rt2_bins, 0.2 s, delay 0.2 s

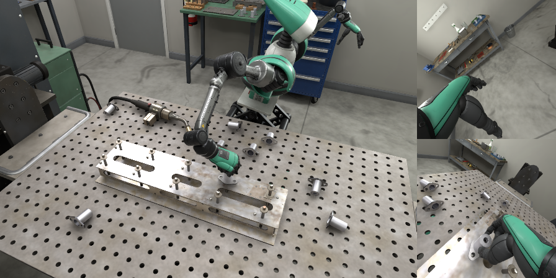R 29 -683 127, -3 19 -98, 97 24 2, 15, tips 15 26 124, 15 68 125, 7 45 63, -11 43 55, -22 42 50. L 367 469 226, 0 0 -100, -100 0 0, 96, tips 15 12 123, 21 -106 124, 4 -106 125, -13 -107 122, -28 -104 102. Base. Camera 254 -1409 916, -30 71 -64, 92 39 0

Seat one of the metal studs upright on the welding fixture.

0 128 128 125 128 128 126 253 128 128 128 128 128 128 128 128 128 128 128 128 128 128 128 128 128 128 128 128 128 0 128 128 128 128 128 128 128 128 128 128 128 128 128 128 128 128 128 128
